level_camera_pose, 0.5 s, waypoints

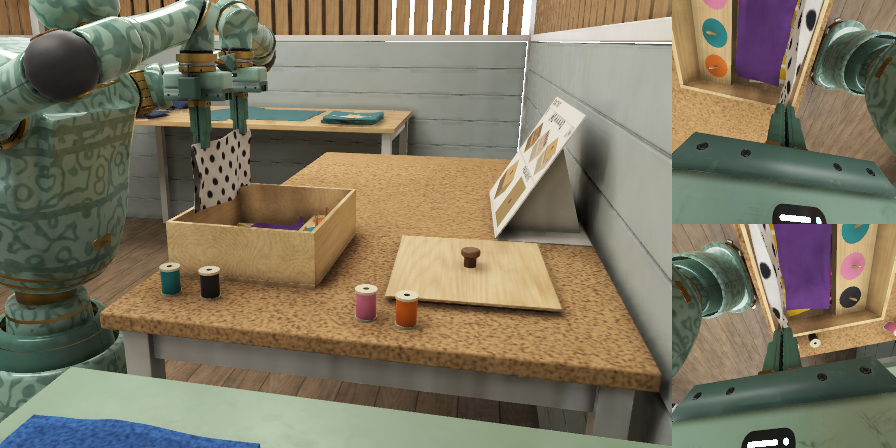R -239 172 1083, 0 100 -2, 97 -1 -23, 2. L -197 171 1255, 0 100 0, -97 0 23, 2. Base. Camera 1202, 0 29 96, 100 0 0
R440543521500600498597499477002 L451543564500600500403500523002 B500500500

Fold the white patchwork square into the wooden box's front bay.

R437554520501600499597499476001 L448554563500600500403500524000
